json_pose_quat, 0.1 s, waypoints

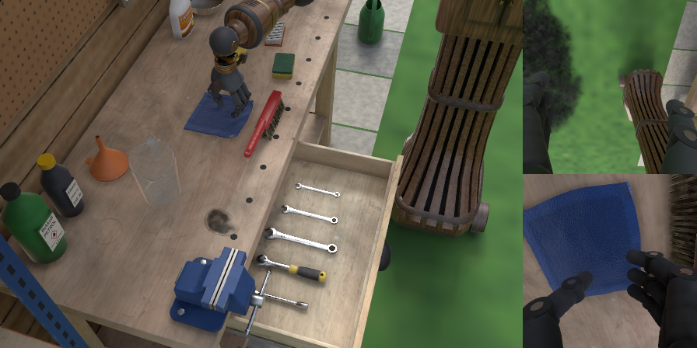R 466 -683 228, -1 -4 -100, 16 99 -4, 39, tips 0 -29 145, 23 27 146, 0 28 146, -23 28 146. L 435 370 454, 0 0 -100, 0 -100 0, 126, tips 0 76 145, 23 -74 147, 0 -74 147, -23 -74 147. Camera 1517 -176 1350, -58 -23 -78, -32 95 -5
{"right": {"position": [0.466, -0.683, 0.228], "rotation": [0.001, -0.078, -0.997, 0.022], "gripper": 0.039, "thumb": [0.000, -0.029, 0.145], "index": [0.023, 0.027, 0.146], "middle": [0.000, 0.028, 0.146], "ring": [-0.023, 0.028, 0.146]}, "left": {"position": [0.435, 0.370, 0.454], "rotation": [0.000, -1.000, 0.000, 0.001], "gripper": 0.126, "thumb": [0.000, 0.076, 0.145], "index": [0.023, -0.074, 0.147], "middle": [0.000, -0.074, 0.147], "ring": [-0.023, -0.074, 0.147]}}

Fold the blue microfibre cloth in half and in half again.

{"right": {"position": [0.459, -0.666, 0.215], "rotation": [0.000, -0.030, -0.999, 0.018]}, "left": {"position": [0.436, 0.370, 0.454], "rotation": [0.000, -1.000, 0.000, 0.000]}}
